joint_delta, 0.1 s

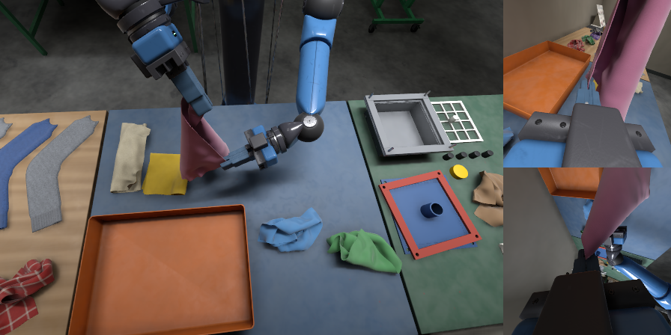R joints -8 5 131 26 -102 98, 486 -59 380, 43 50 -76, -84 -8 -53, 6. L joints -7 2 76 81 -60 -96, 511 -27 184, 36 -90 -24, -93 -37 0, 2. Torso joints 840. Base. Camera 738 10 704, -39 5 -92, 0 100 6

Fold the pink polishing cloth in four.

R500500500500500500495 L500500500500500500498 B500500500
